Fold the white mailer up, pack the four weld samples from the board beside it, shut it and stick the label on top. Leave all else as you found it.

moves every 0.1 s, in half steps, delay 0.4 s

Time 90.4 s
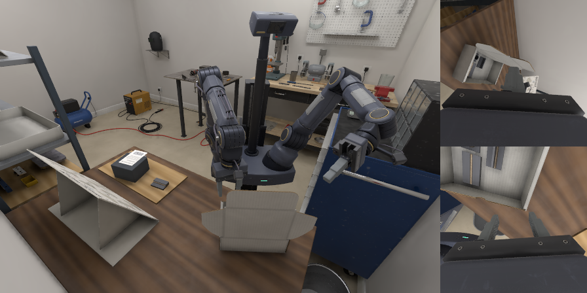C534 R509634381501600499406500466059e492550452 L575591351427550453458413473000e628551455

R399498550500468502500
R397500550500468502500
R399498550500468500500
R397498550502468500500
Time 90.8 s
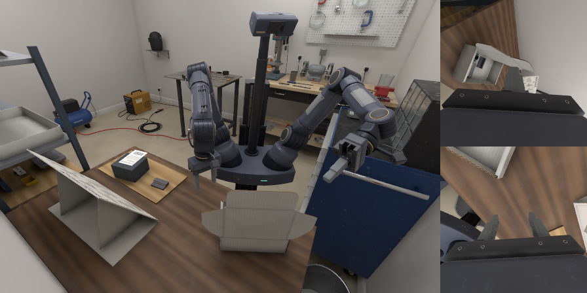C534 R487633391501600500417500445059e480549464 L575591351427550453458413473000e628551455

R399498550502468502500
R399500550500468502500
R399500550500468500500
R407508547500470500500
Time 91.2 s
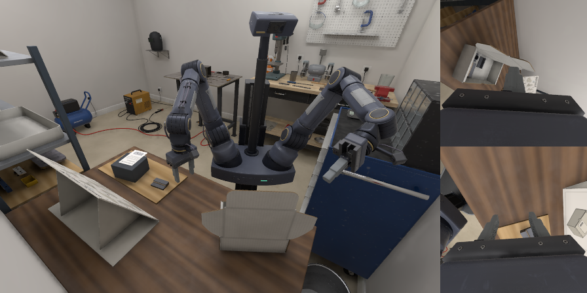C534 R463634403501600500434500425059e473549476 L575591351427550453458413473000e628551455

R424524538500474502500
R448542527500482502500
R477552513
R496542504
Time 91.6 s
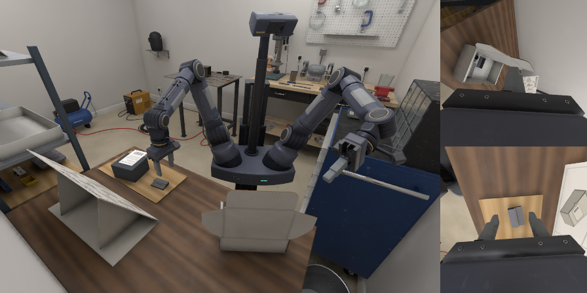C534 R444634411501600500451501413059e471549480 L575591351427550453458413473000e628551455

R500522502
hold
R502498502
hold
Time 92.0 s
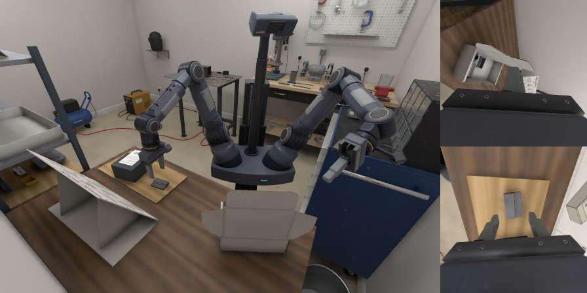C534 R435644416500600500460500408059e470550476 L575591351427550453458413473000e628551455

R502510500
R504528500
R506544500
R508552500
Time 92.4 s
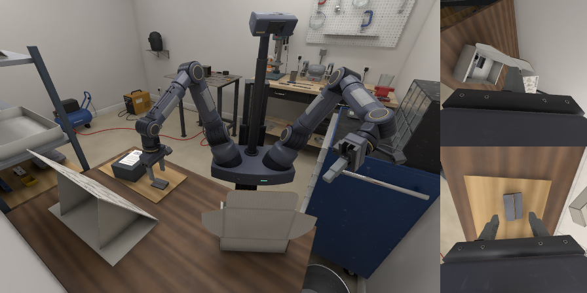C534 R435645416500600500460500408059e470550476 L575591351427550453458413473000e628551455

R506548500e502504464
R502538502
R502524500
hold
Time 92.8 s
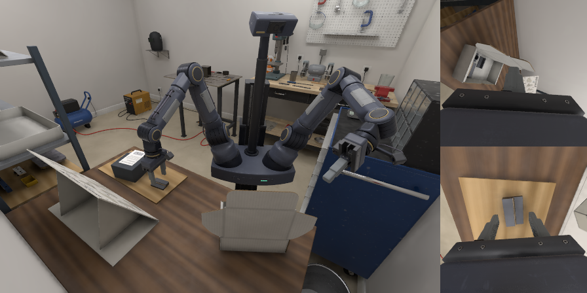C534 R436652416500600500460500408059e470550473 L575591351427550453458413473000e628551455

hold
R500498502
R500500502500500500471
hold
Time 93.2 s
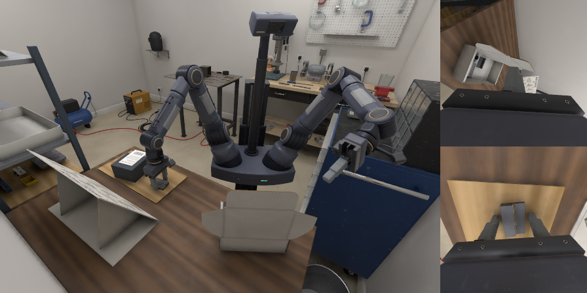C534 R437659415500600500460500408059e470551466 L575591351427550453458413473000e628551455

hold
hold
hold
hold
hold
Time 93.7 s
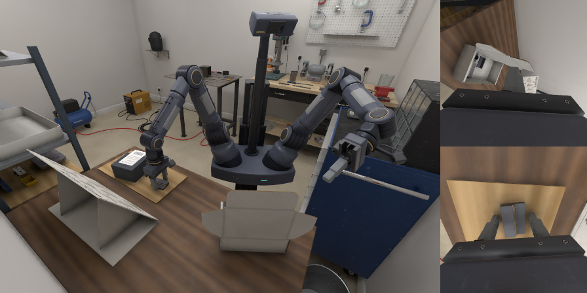C534 R436659415500600500460500408057e470551466 L575591351427550453458413473000e628551455

hold
hold
R502498502
R504498502
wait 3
R500474502
R500446502
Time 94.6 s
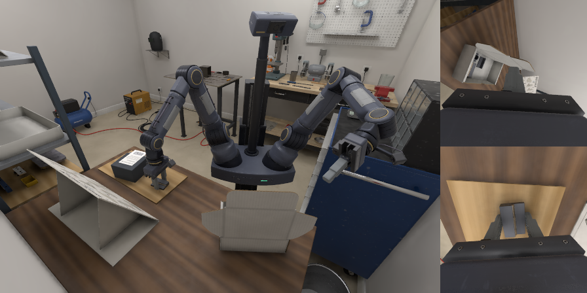C534 R437659415500600500460500408044e470551466 L575591351427550453458413473000e628551455

R500414500
R506398496500502500500
R525410487500510500500
R546432473500518500500
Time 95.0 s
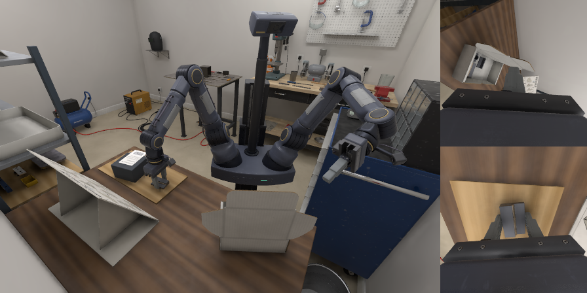C534 R437656415500600500460500408044e470551467 L575591351427550453458413473000e628551455

R569464458500528500500
R587484449500536500500
R595496445500538500500
R595496445500540500500
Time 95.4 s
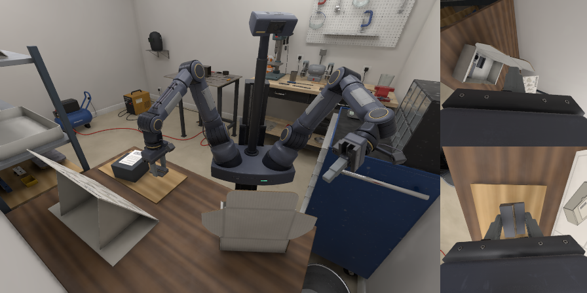C534 R442636412500600500454500411044e471549479 L575591351427550453458413473000e628551455

R595498443498540498500
R593498445498538498500
R593498445500538500500
R593496445500540500500
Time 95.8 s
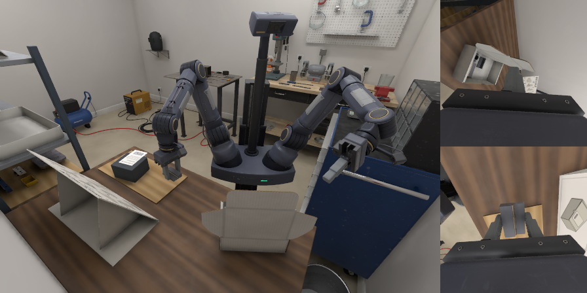C534 R461635401499600500431500427044e474549473 L575591351427550453458413473000e628551455

R593496445500540500500e547504445
R595496445498540500500
R593498445498538500500
R593498443500538498500
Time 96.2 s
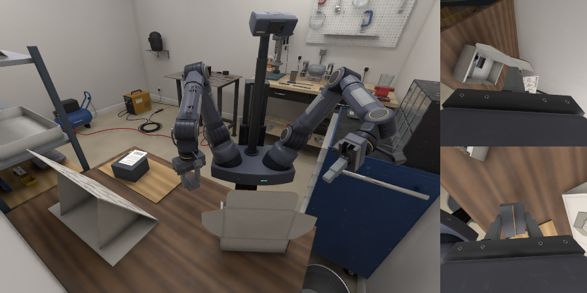C534 R480635389500600500414500450044e480549462 L575591351427550453458413473000e628551455

R591498445500538498500
R591502445500538500500
R579520454498534500500
R562544463498526500500
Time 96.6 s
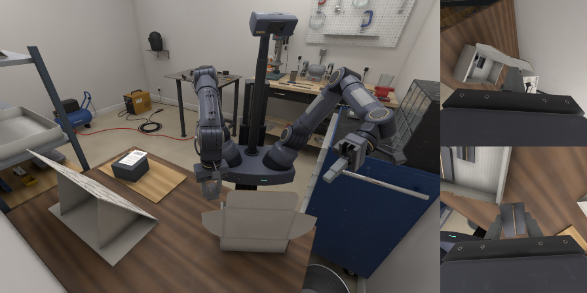C534 R500635377500600500403500476044e491551450 L575591351427550453458413473000e628551455

R535572480498516500500
R512588493
R500582502500502498500
R496560504
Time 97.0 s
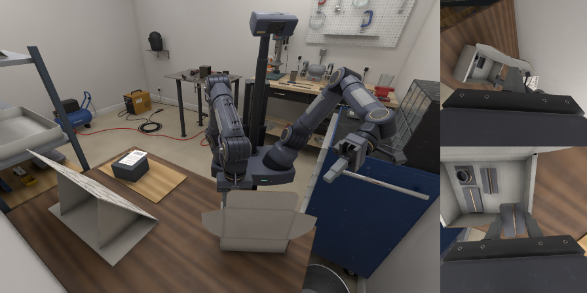C534 R516638367500600500400500499044e501555442 L575591351427550453458413473000e628551456

R498540504
R498528504
R498514502
hold
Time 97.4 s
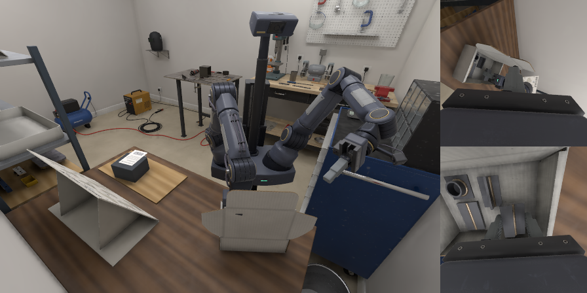C534 R519656365500600500400500504044e506560433 L575591351427550453458413473000e628551456

hold
hold
hold
hold
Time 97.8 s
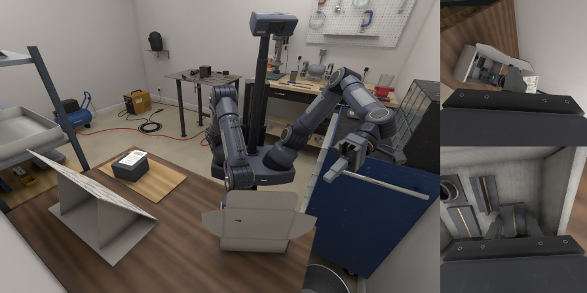C534 R519661365500600500400500503044e506562432 L575591351427550453458413473000e628551456

hold
hold
R498498502500500500510
R498498502500500500509
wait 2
R498488502
R498466502
R500436502e501484522
R500410502
R496400504498498498460
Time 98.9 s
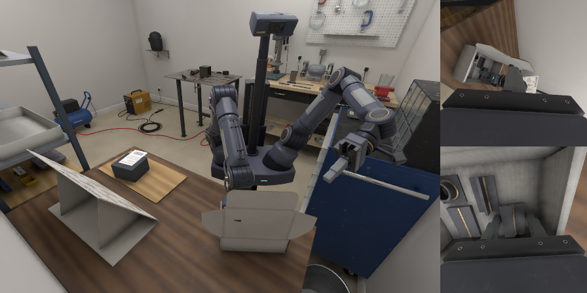C534 R519660365500600500400500503053e506562432 L575591351427550453458413473000e628551456

R486404505496498494460
R463430508489496479461
R433456512478494461500
R407472519471492446500
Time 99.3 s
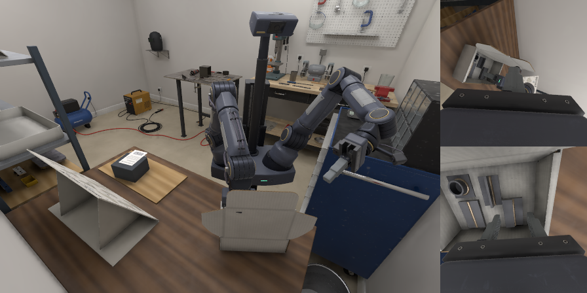C534 R519649365500600500400500503053e505558436 L575591351427550453458413473000e628551456

R399480522467492440500
R407484519469492444500 L488498499
R427488514475494454500 L470496494
R456492507484494471500 L447492487
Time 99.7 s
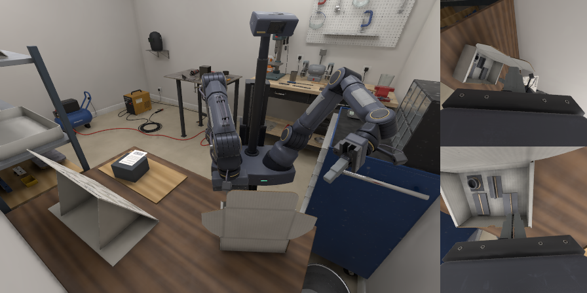C534 R509633367520597489402520499000e487552450 L575591351427550453458413473000e628551455

R480496505 L423488480
R496498502498498498500 L405486477
L401486476
L401486476
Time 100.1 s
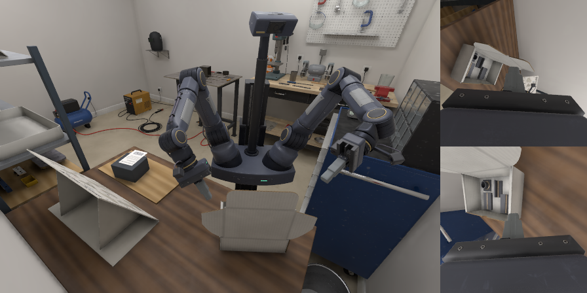C534 R493630370552582475415551488000e474553457 L572591350427550453458413473000e628551454

L403486476
L415488479
L433490486
L458492492
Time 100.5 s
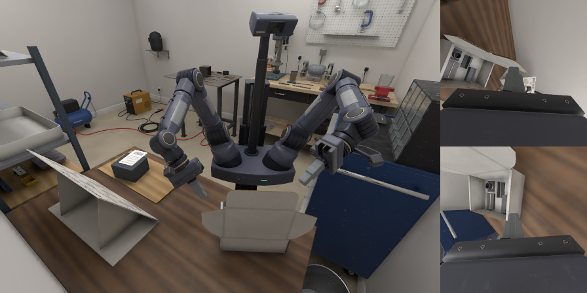C534 R491630370557578473418555485000e472553457 L554588345427550453458414473000e622552446

hold
hold
hold
hold
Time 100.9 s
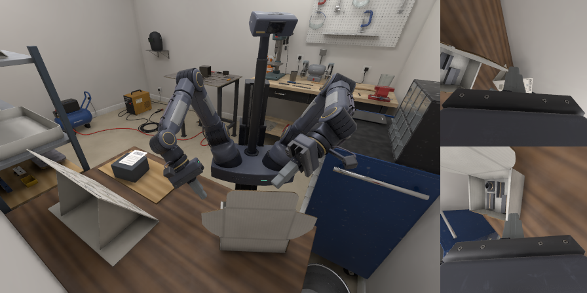C534 R490630370557578473418555485000e472553457 L535586340427550453458414473000e613554438

hold
R502500502 L500498504500498500500
hold
R504498504
